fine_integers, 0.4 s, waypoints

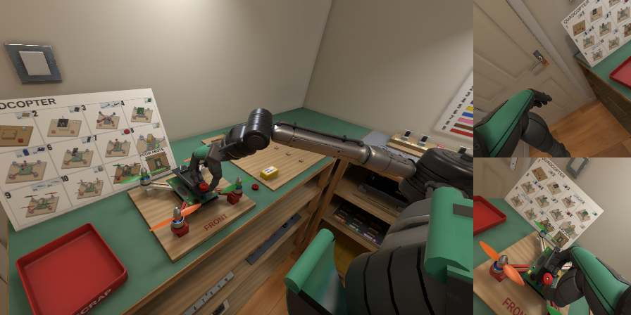R 441 -314 974, 7 3 -100, 99 15 8, 29, tips 15 25 124, 23 69 125, 6 69 126, -10 41 63, -21 39 57. L 431 286 1086, 1 0 -100, -100 1 -1, 96, tips 15 12 123, 21 -106 124, 4 -106 125, -13 -107 122, -28 -104 102. Base. Head -46 26. Camera 127 -66 1303, 56 -64 -52, -71 -70 10
44130,-31387,97442,20259,23487,1045,2881,1511,2523,12397,2325,6908,12504,624,6899,12551,-1003,4055,6300,-2108,3928,5694,43121,28613,108617,-22066,22218,-87,9600,1505,1199,12309,2108,-10568,12423,398,-10621,12530,-1253,-10690,12154,-2813,-10439,10221,0,0,0,-7984,4554

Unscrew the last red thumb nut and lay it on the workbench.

44282,-31302,97394,27912,12956,528,2906,1518,2516,12402,2330,6880,12502,623,6874,12549,-1001,4067,6578,-2111,3923,5883,43187,28629,108569,-22068,22221,-82,9600,1505,1198,12309,2109,-10566,12423,398,-10620,12530,-1253,-10690,12154,-2813,-10438,10222,-1,10,-1,-7958,4548
